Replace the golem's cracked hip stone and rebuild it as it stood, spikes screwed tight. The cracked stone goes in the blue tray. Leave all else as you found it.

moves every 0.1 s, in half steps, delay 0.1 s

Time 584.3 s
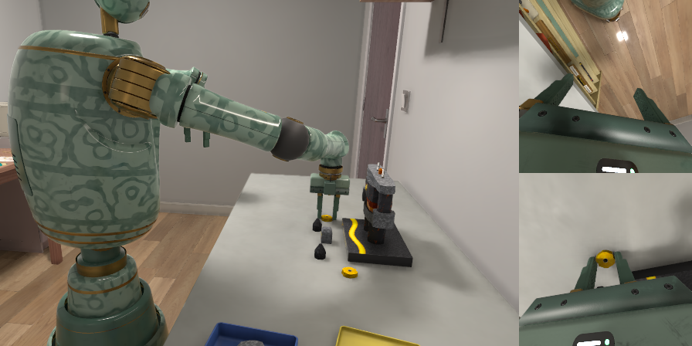C516 R551611503500600500599500486033e515540443 L443568569501600501432500573110e381510606

R500466500
R500438500
R499414498
R499402498
R499400496
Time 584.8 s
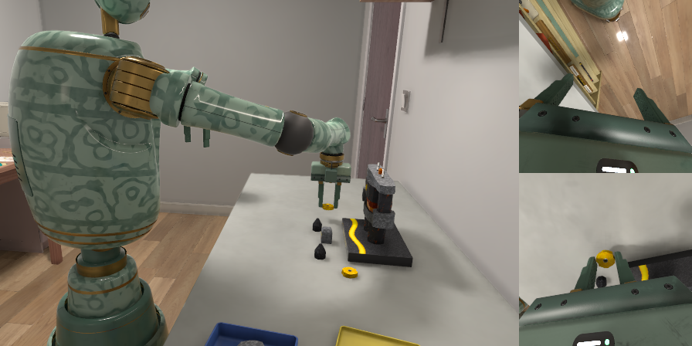C516 R551596503500600501599500486033e518532439 L443568569501600500432500573110e381510606

R505398486
R513398473
R524406455
R532418439
R540428426
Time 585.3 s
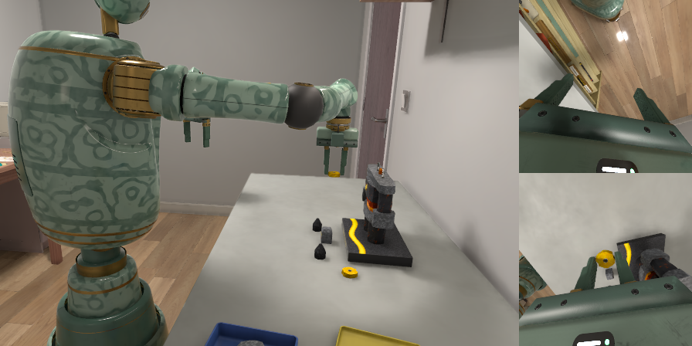C516 R555571496500600501599500486033e520518431 L443568569501600500432500573110e381510606

R543436421
R545444417
R547450413
R548456410
R546462414499500498500
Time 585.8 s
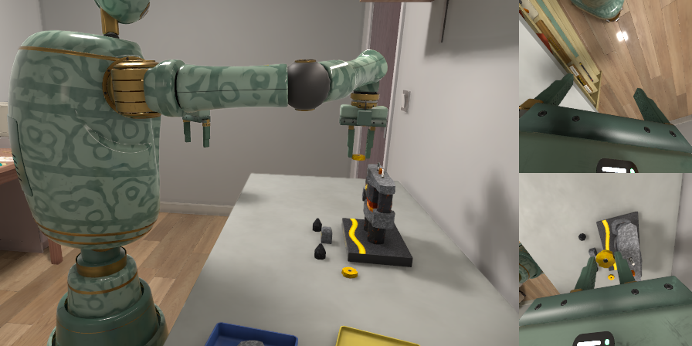C516 R567555475499600501599501486033e520509419 L443568569501600500432500573110e381510606

R536472431
R524482452
R512492476
hold
hold
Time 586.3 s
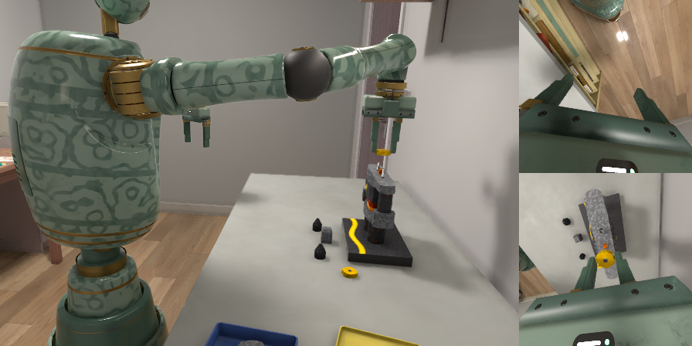C516 R574550461500600501599500486033e519506415 L443568569501600501432500573110e381510606

hold
hold
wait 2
R503510520500498500500
R505522541e507518540
R504530549
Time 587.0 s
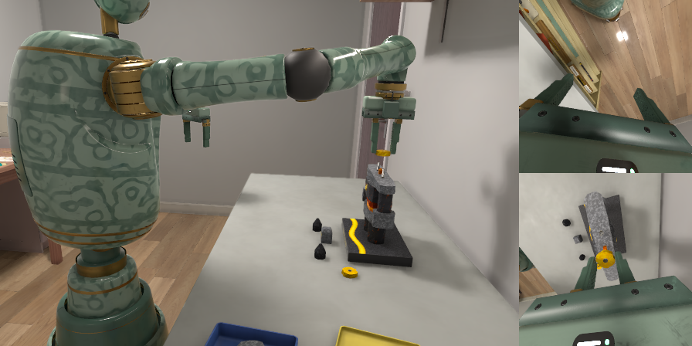C516 R574553465500600500599500487033e520507419 L443568569501600501432500573110e381510606

R505530544
R503518525
hold
R497502500
R497506500
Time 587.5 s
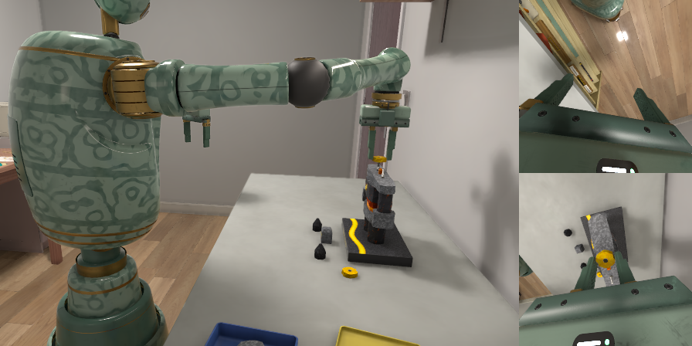C516 R575557471500600500599500487033e520510425 L443568569501600501432500573110e381510606

R500508500
R500508500
hold
R499500498
hold
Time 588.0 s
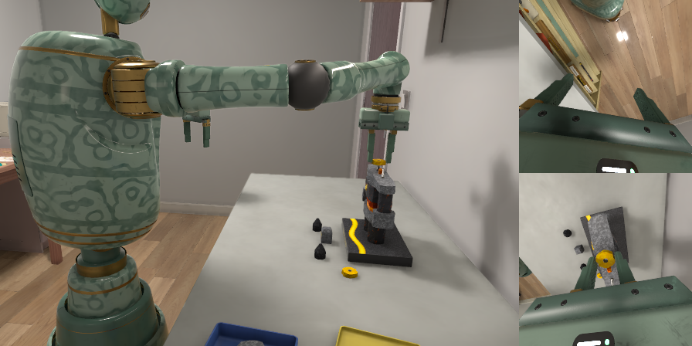C516 R575559471500600500599500487033e520511425 L443568569501600501432500573110e381510606

hold
R500512500
R499524498
R499524498
R499516498
R500508500
